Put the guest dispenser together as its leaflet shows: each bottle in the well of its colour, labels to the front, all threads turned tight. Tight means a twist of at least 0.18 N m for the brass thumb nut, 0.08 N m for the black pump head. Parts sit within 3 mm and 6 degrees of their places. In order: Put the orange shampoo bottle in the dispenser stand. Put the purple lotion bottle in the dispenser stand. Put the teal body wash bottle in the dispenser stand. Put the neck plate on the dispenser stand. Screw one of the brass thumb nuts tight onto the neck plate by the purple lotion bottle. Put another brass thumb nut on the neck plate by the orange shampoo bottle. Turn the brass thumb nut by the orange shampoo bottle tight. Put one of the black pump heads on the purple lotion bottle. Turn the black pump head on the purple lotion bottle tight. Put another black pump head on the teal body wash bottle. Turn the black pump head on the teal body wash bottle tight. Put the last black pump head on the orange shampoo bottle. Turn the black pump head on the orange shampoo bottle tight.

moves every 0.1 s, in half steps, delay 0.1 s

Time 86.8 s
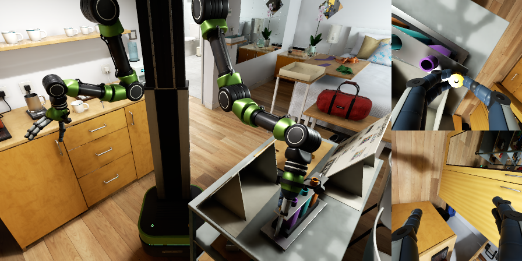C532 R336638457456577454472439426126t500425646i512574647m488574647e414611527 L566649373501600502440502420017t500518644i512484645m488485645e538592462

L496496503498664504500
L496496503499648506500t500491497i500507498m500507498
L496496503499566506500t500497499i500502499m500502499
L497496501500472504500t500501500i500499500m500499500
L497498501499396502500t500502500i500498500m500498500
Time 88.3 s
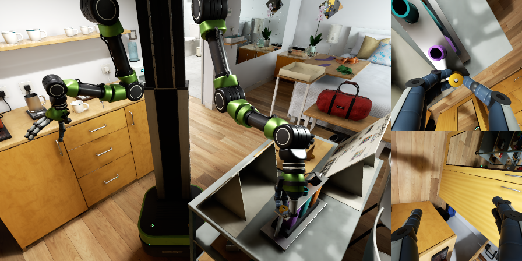C532 R336638457456577454472439426126t500425646i512574647m488574647e414611527 L566649373500600501493501400016t500518644i512484645m488485645e532597468

L498498504497652501500t500482493i500514495m500513495
L499498502498660504500t500484494i500512496m500511496
L497498501498662504500t500486495i500511496m500510497
L497496501497662505500t500487495i500510496m500509497
L496496503499648506500t500491497i500507498m500507498
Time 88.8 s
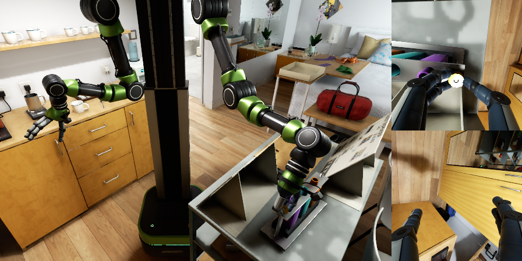C532 R335638457456577454472439426126t500425646i512574647m488574647e414611527 L566649373502600501411503454016t500518644i512484646m488485646e542585455

L497496501499566506500t500497499i500503499m500503499
L497496501500472504500t500501500i500499500m500499500
L497498501499396502500t500502500i500498500m500498500
L497498501500358500500t500502500i500497500m500498500
L496498503499344502500
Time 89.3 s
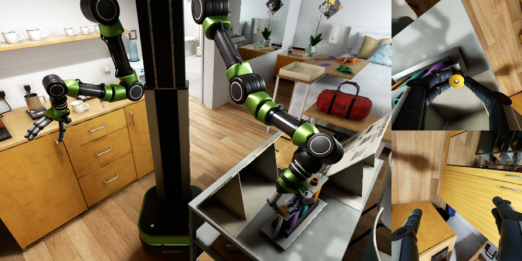C532 R336638457456577454472439426126t500425646i512574647m488574647e414611527 L566649372501600501407501464022t500521644i512483646m488483646e541586456

L496496503497340501500
L496496503497338501500m500500499
L496496500496346498500
L496496498494388499500
L496496498494436499500
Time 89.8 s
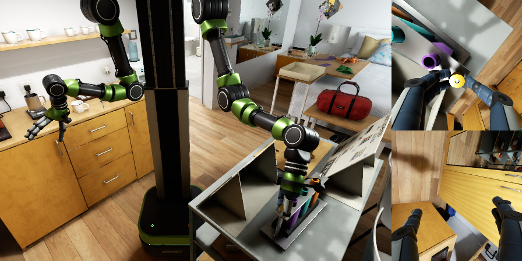C532 R336638457456577454472439426126t500425646i512574647m488574647e414611527 L566649373500600502487502401024t500522644i512481646m488482645e532598468

L498496499
L499498502498490499500t500498500
hold
hold
hold
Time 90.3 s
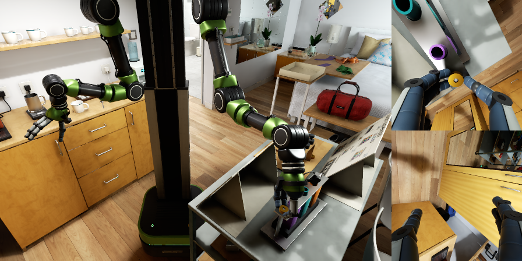C532 R336638457456577454472439426126t500425646i512574647m488574647e414611527 L566649372500600500507500400022t500520644i512480646m488482645e530599469

L499496502t500499501i500502500m500501501
L501494503502510501500t500497499m500501500
L501496503503550499500t500487495i500511497m500509497
L500496504502598501500t500484493i500513495m500512495
L498496504500634500500t500488496i500509497m500508498
L498496504499652502500t500487496i500509497m500508498
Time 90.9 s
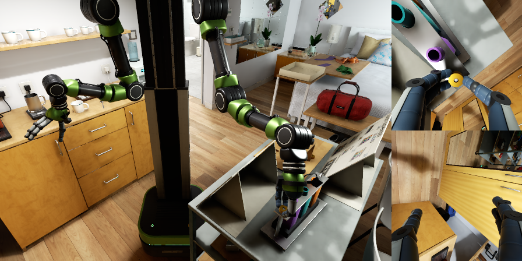C532 R336638457456577454472439426126t500425646i512574647m488574647e414611527 L566649373500600502477502403017t500518644i512483645m488484645e534596466

L498496504498660504500t500486494i500510496m500509497
L498496504497662505500t500484493i500511496m500510496
L499496502497662505500t500482492i500513495m500513495
L498494504499646506500t500487495i500510497m500509497
L499494502500564504500t500496499i500503499m500503499
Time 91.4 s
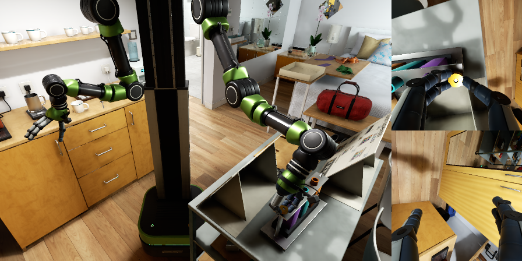C532 R336638457456577454472439426126t500425646i512574647m488574647e414611527 L566649373502600501403502474016t500518643i512484645m488484645e543580451

L499494502501470503500t500501500i500499500m500499500
L500496500500396500500t500502500i500498500m500498500
L499496502500358500500i500498500m500498500
L498496504497344501500i500498500
L496496503497340501500
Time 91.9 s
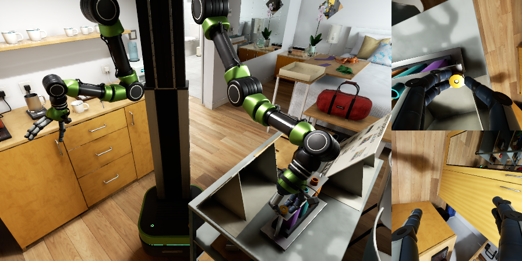C532 R336638457456577454472439426126t500425646i512574647m488574647e414611527 L566649373501600502417502445023t500522644i512482645m488482645e539589460

L496498503496338500500
L497498501496346498500t500503501i500502501m500501501
L496496498496388498500t500493498i500505499m500505499
L498496499496446500500t500482494i500513496m500513496
L497498501497524501500t500473488i500519492m500519492
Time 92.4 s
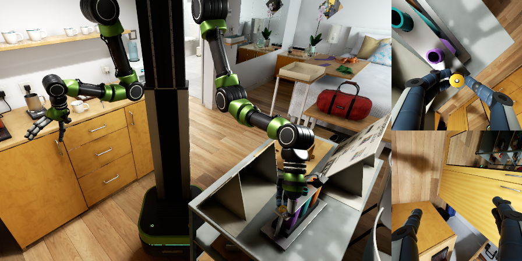C532 R336638457456577454472439426126t500425646i512574647m488574647e414611527 L566649373500600502500502400020t500520644i512483646m488482646e531598468

L498498504500588500500t500480491i500516494m500517493
L498498504500632500500t500485495i500512496m500513496
L496496503497652501500t500486495m500512496
L498496504498660504500t500485494m500513495
L496498503497662505500t500483493i500513495
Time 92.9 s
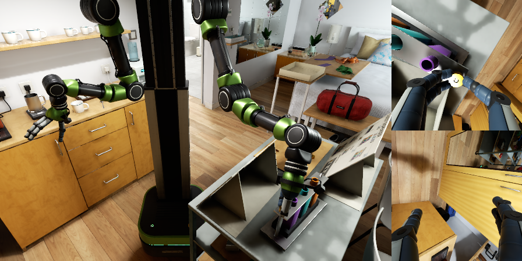C532 R336638457456577454472439426126t500425646i512574647m488574647e414611527 L566649373502600502440503420017t500518644i512485645m488484645e538592462

L498498504499664506500t500485494i500512496m500512496
L496496503499648506500t500489496i500508497m500509497
L496496503500566504500t500496499i500503499m500503499
L497496501500470504500t500501500i500499500m500499500
L497498501499396502500t500502500i500498500m500498500
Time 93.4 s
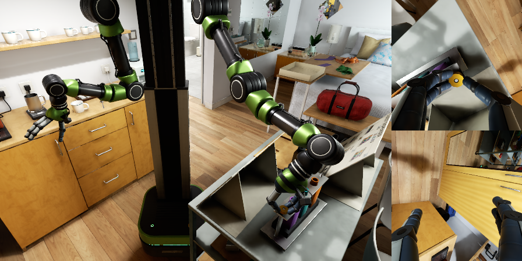C532 R336638457456577454472439426126t500425646i512574647m488574647e414611527 L566649373501600501400501493018t500519644i512484645m488483646e544579450

L498498504500358500500t500502500i500497500m500498500
L495496504497344501500
L495496504497340501500
L496496503496340500500
L498496499496346500500t500499501i500501501m500502501
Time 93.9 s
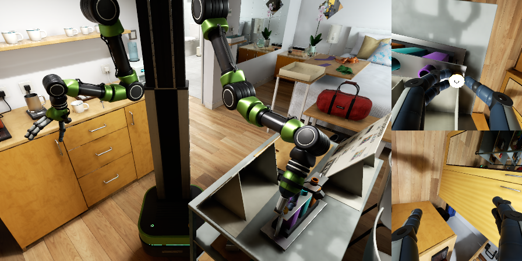C532 R336638457456577454472439426126t500425646i512574647m488574647e414611527 L566649373501600502448502414024t500522644i512482645m488481646e535595465

L496496498496388500500t500500501i500500501m500501500
L496496498496444500500t500491497i500506498m500507498
L497498501498524499500t500480492i500515494m500515494
L499500502500588500500t500486495i500511496m500512496
L499498502500632500500t500489496m500509497
